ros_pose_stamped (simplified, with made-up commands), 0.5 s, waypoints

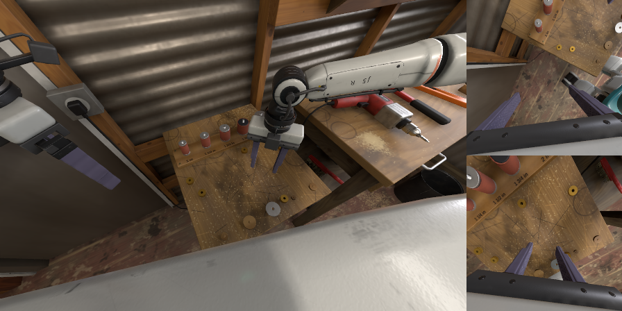R 376 -167 847, -8 5 -100, -49 -87 -1, 60. L 370 250 989, 0 0 -100, -64 -77 0, 128. Base. Head -12 55. Camera 141 -15 1276, 56 -12 -82, -21 -98 0
right_pose: {position: {x: 0.3762, y: -0.1669, z: 0.8471}, orientation: {x: -0.967, y: 0.250, z: 0.044, w: 0.015}}
right_gripper: {position: 0.0600}
left_pose: {position: {x: 0.3698, y: 0.2502, z: 0.9893}, orientation: {x: -0.940, y: 0.343, z: 0.001, w: 0.000}}
left_gripper: {position: 0.1280}
base: {forward: 0.0000, left: 0.0000, turn_left: 0.000}
head: {pan: -0.209, tilt: 0.958}

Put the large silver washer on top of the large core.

right_pose: {position: {x: 0.2608, y: -0.1728, z: 0.8281}, orientation: {x: -0.989, y: 0.131, z: 0.070, w: 0.011}}
left_pose: {position: {x: 0.3699, y: 0.2502, z: 0.9892}, orientation: {x: -0.940, y: 0.343, z: 0.001, w: 0.001}}
head: {pan: -0.211, tilt: 0.958}
